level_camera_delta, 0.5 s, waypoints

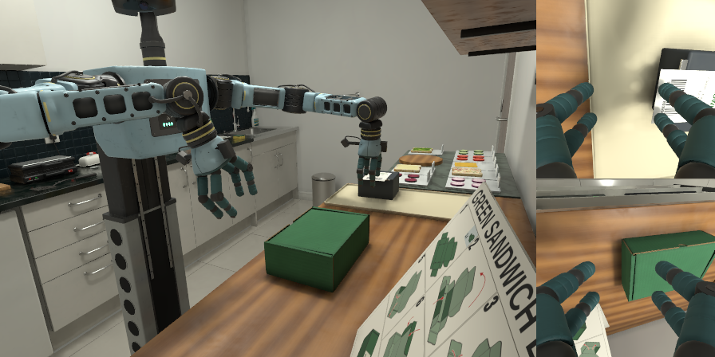R -78 204 626, 35 93 12, 49 -29 82, 60, tips 19 -38 131, 19 38 131, -19 37 131, -19 -38 131. L 311 284 1031, 4 99 17, 46 -17 87, 65, tips 19 41 131, 19 -40 131, -19 -40 131, -19 40 131. Base. Camera 1247, -2 25 97, 100 6 0

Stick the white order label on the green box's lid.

R440489457517497502501t500499500i500500500m500500500r500500500 L526510540530510477501t500499500i500500500m500500500r500500500 B500500500
